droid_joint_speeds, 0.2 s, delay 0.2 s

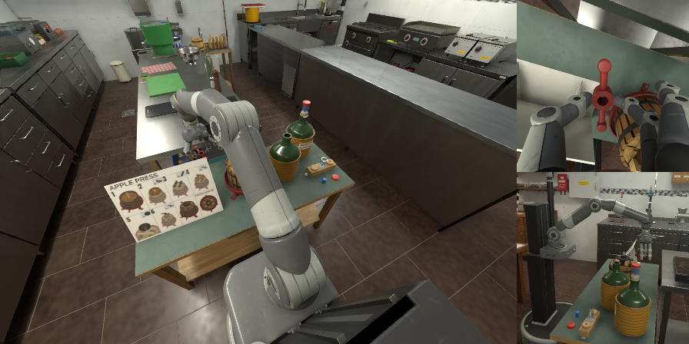R joints -2 46 13 64 -34 83 67, 742 103 222, 0 0 -100, 23 -97 0, 31, tips 0 -29 175, 30 97 176, 0 26 177, -30 97 176. Torso joints 687. Base. Camera 11 123 834, 59 -29 -75, -43 -90 0

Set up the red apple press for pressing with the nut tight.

[0.26, -0.22, 0.22, 0.15, -0.16, 0.15, -1.51, 0.90, 0.000, 0.000, 0.000, 0.000, 0.000, 0.000, 0.000, 0.000, 0.000, 0.000, 0.000, 0.000, 0.000, 0.000, 0.000, 0.00]
